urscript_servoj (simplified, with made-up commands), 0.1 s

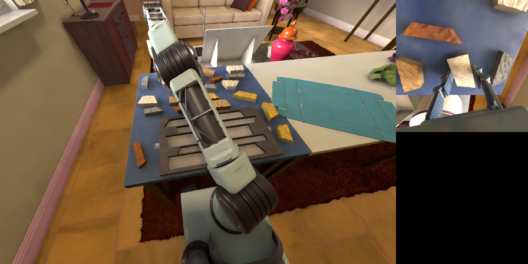R joints -24 56 -29 37 25 83 -10, 706 183 836, 13 4 -99, -30 95 0, 54. Torso joints 127. Base. Camera -8 122 1253, 58 -10 -81, -18 -98 0
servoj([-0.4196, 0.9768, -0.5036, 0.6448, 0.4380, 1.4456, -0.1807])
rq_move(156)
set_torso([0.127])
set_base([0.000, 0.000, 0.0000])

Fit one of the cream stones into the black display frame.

servoj([-0.4507, 0.9947, -0.6212, 0.6391, 0.5403, 1.4663, -0.2094])
rq_move(177)
